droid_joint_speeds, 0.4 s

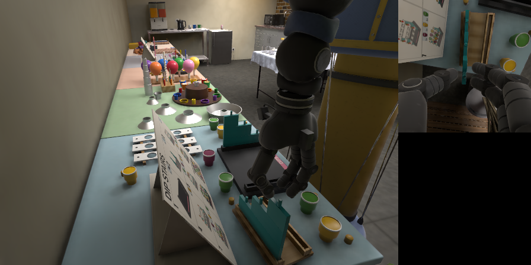R joints 96 2 -120 81 -62 10 10, 791 128 214, 0 0 -100, -94 34 0, 23, tips 0 -24 176, 15 22 178, -15 22 178. Torso joints 881. Base. Camera 1147 303 543, -56 -68 -47, -76 65 -3

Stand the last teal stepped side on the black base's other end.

[-0.03, -0.01, -0.01, -0.02, 0.01, -0.02, -0.01, 0.85, 0.000, 0.000, 0.000, 0.000, 0.000, 0.000, 0.000, 0.000, 0.000, 0.000, 0.000, 0.000, 0.000]
